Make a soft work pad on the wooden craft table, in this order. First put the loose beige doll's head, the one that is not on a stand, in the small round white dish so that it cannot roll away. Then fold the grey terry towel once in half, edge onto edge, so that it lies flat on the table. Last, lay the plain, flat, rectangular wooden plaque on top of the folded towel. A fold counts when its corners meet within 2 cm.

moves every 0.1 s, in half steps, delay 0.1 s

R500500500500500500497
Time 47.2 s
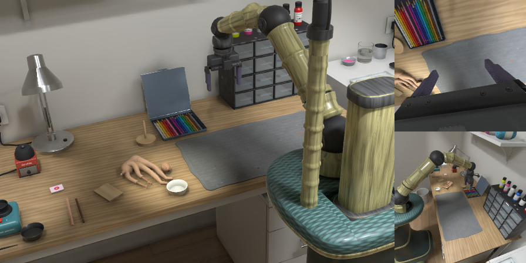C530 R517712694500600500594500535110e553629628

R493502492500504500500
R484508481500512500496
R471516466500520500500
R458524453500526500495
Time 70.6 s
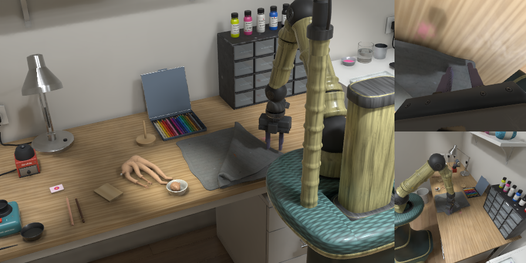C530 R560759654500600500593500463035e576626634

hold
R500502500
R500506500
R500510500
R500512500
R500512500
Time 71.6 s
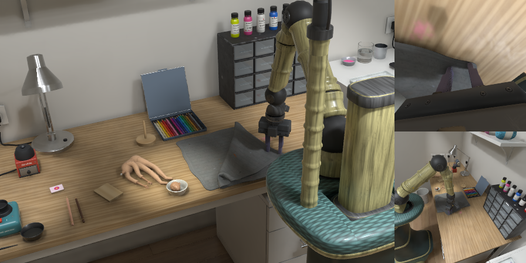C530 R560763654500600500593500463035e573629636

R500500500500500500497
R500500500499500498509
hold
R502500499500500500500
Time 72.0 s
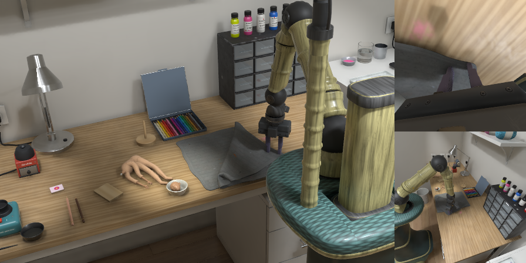C530 R560763654500600500593500464034e573629636

hold
hold
R495502503500500500483
R487502505500500500490
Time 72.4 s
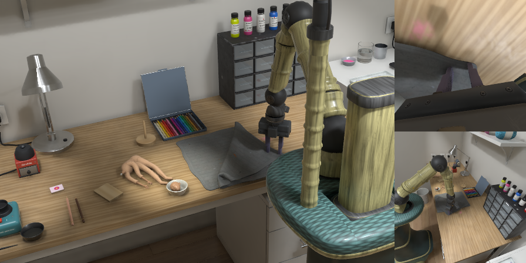C530 R560763654500600500593500464034e573629636

R482502506499500498490
R482500506499500498490
R489500504500500500490
R497502502500500500494
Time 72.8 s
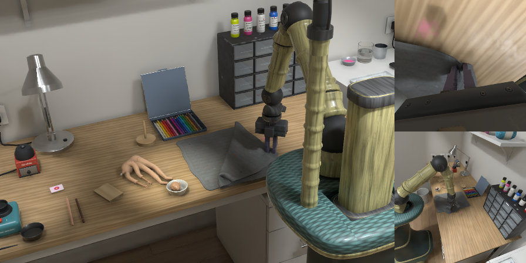C530 R557763655500600500593500463012e572630636

R500502500500500500493
R500500500500500500494
hold
hold
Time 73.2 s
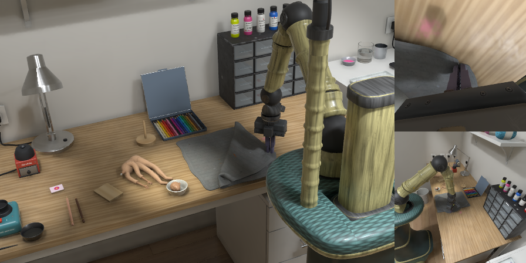C530 R556763656500600500593500463004e572630636

R500502500
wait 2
R496480500
R490456503500498500500
R479430508
R468414512500496500500
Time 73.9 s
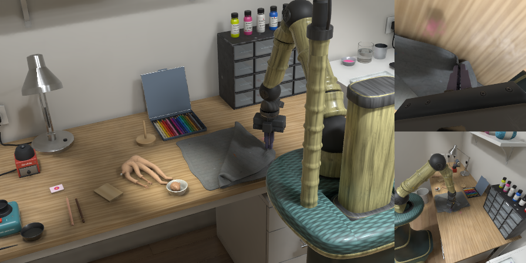C530 R555757656500600500593500464004e573627634

R452410517500492500500
R438416521500490500500
R424428524500490500500
R414440528500488500500e482500497
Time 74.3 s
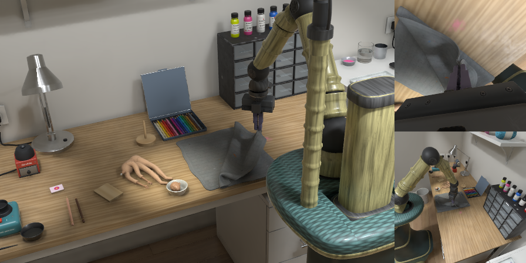C530 R543739660500600500595500470004e576618625

R409454531500488500500
R404466534500486500500
R399482534500486500500
R397494533501486502500
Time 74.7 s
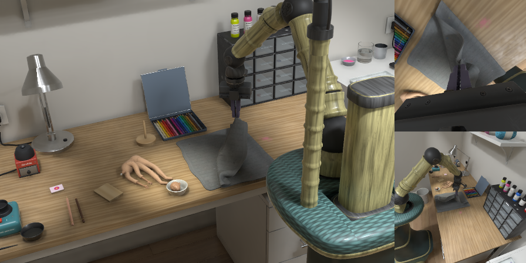C530 R523729667501600500598499479004e570620626

R399510534501486502500
R401524533500486500500
R404540531500486500500
R412552529501486502500
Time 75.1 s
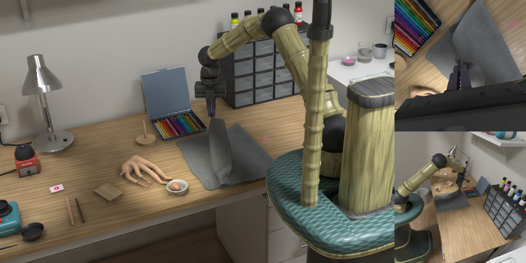C530 R501732675501600499599499490004e556632633

R426566525501488502500e446584530
R441576521501492502500e451586527
R456578517501494502500e460576519
R471572510e469562514
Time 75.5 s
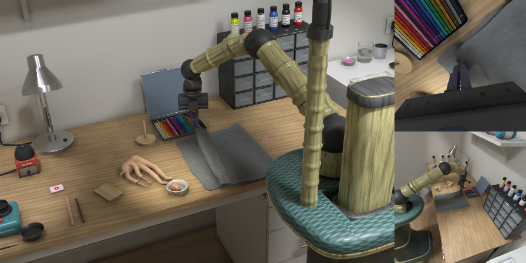C530 R486747680500600499600500497004e544651639

R482558506e478548511
R489544504
R495524503
R500506500500498500500
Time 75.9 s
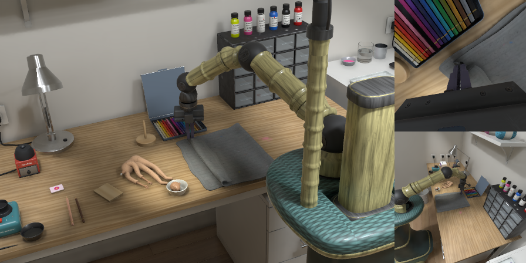C530 R482759681500600499600500498004e538662642

hold
hold
hold
R500500500500500500522
hold
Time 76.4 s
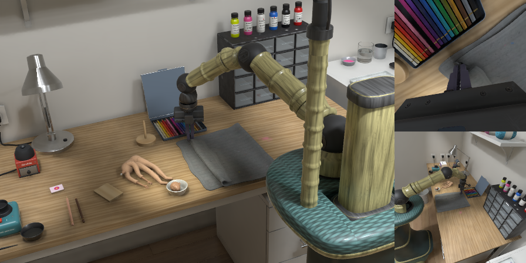C530 R482759681500600499600500499004e538663642

hold
hold
R502494499
R502478499
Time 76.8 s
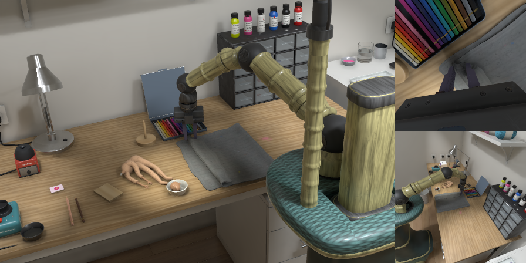C530 R482759681500600499600500499026e538663642

R503462498500502500500
R512452486500506500503
R523456472500512500509
R528472465500522500500
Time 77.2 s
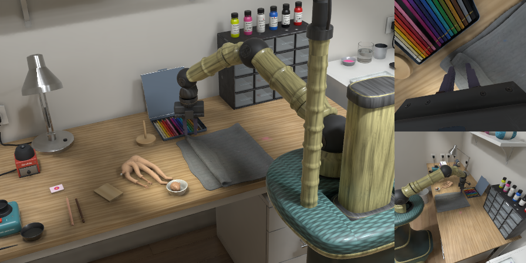C530 R483753680500600499600500497027e540657640

R530490464500530500507
R533500457500534500500
R539500451500534500507
R541498448500534500500
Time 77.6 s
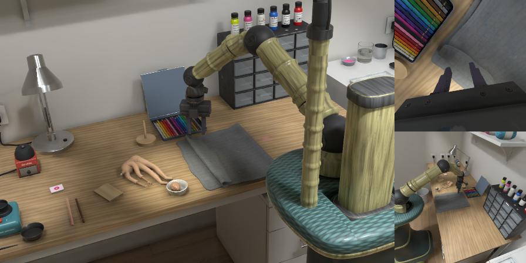C530 R490749672500600500597500477042e543645636

R542500449499534498507
R542502449499534498500e512462477
R542500449500534500507
R542500449500534500500
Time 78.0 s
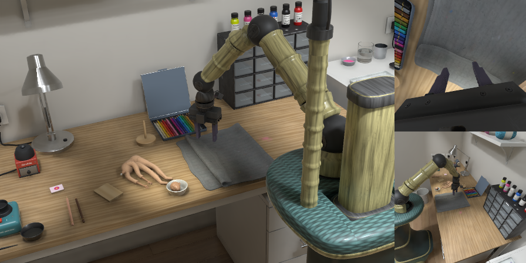C530 R499749661500600500588500453056e546636630

R541500448500534500506
R542502449499532498500
R543500451497532499507
R540500450498534501500
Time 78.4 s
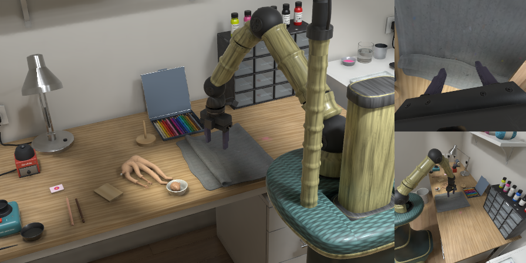C530 R508750650500600500573500432069e547628623

R542502449500534500507
R539502449499534498500
R537502452499534498506
R528502465500532500500
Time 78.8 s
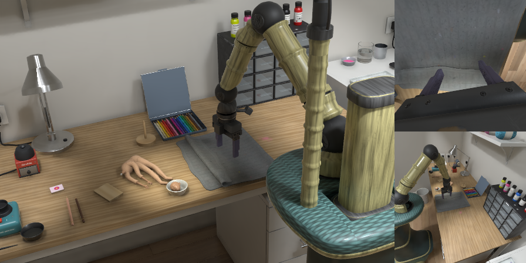C530 R517750639500600500553500415083e547622617

R521508476500528500500
R518524475500518500500
R517540474
R510548482
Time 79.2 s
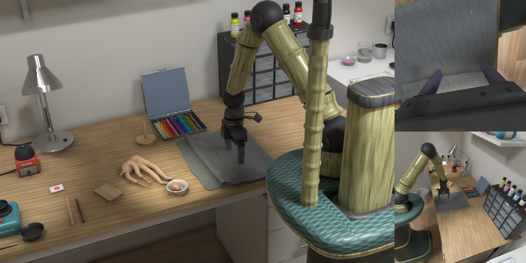C530 R522753632500600500535500406089e545621613

R497546490
R479528489
R463508485
R454498481
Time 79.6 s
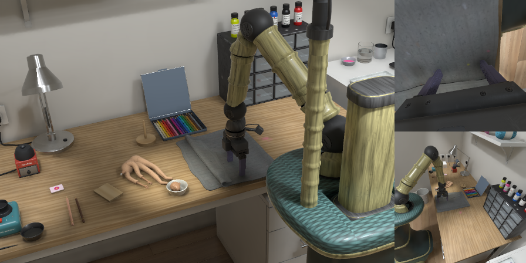C530 R521762629500600500535500406089e538627615

R448498480
R448500480
R448500480e478508483
R449498481
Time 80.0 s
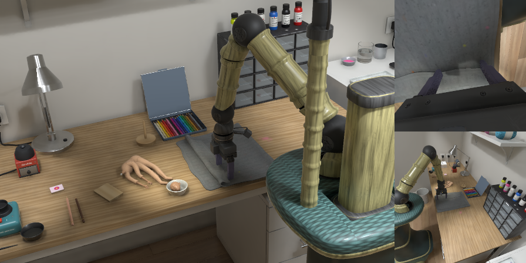C530 R511761625500600500535500406089e531628610

R449498481
R450496478
R451494480
R459494485
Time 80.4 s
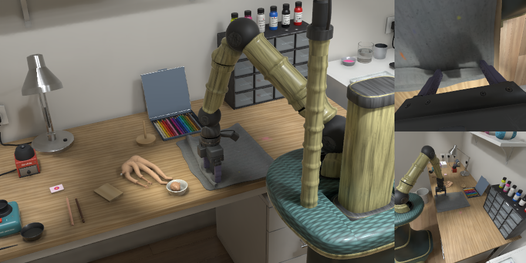C530 R499761620500600500535500406089e527630605

R470496488
R485498495
hold
hold
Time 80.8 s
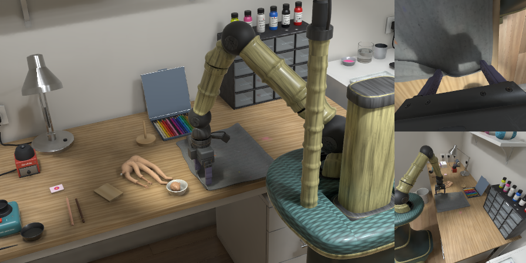C530 R493760618500600500535500406089e524631602

hold
R491500496
R484500493
R490506494
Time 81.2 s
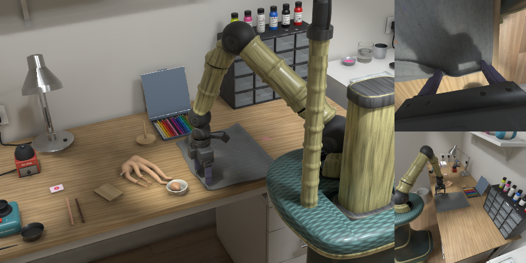C530 R492760618500600500535500406089e523631602

R497510499
R500508500
hold
R500494500
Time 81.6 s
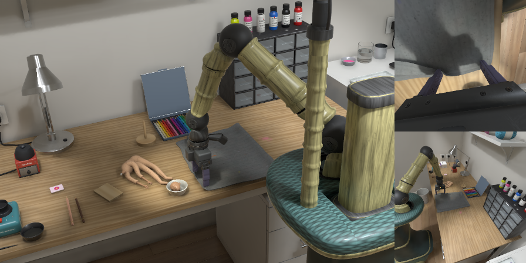C530 R490762617500600500535500406089e522633602

R499488503
R497492518
R493496535
R491500552
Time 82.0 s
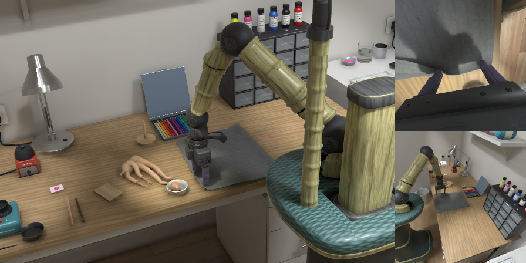C530 R490760619500600500535500406089e523632602

R489500564
R488500570e510522545
R486500571e512522544
R486500566e509524539
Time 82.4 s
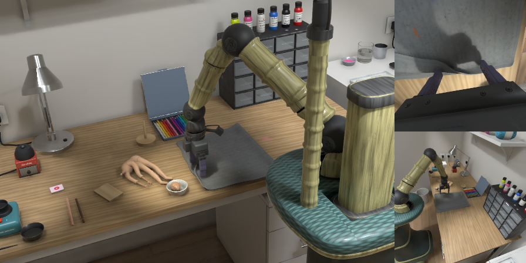C530 R488760632500600500535500406089e525636610

R483498566
R482498567
R482500567
R478500564
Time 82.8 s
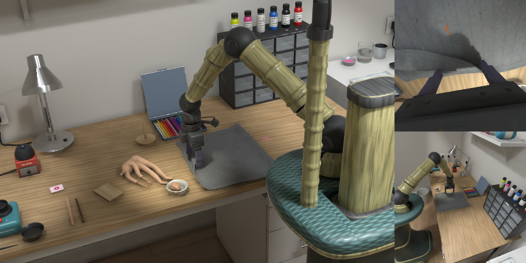C530 R484760646500600500535500406089e526641618

R475500564
R475500564
R477500563
R480500552
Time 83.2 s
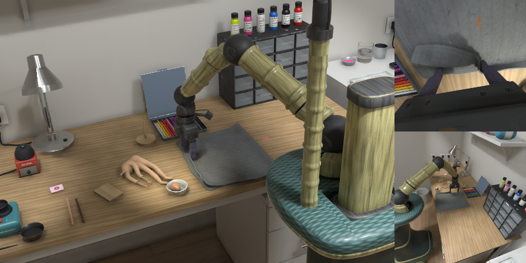C530 R479760661500600500535500406089e526649625

R486500539
R493506520
R497510507
hold
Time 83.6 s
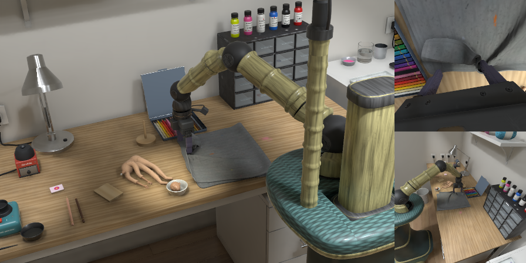C530 R476761669500600500535500406089e525656628

R499500498
R500480500
R499458498
R493434497
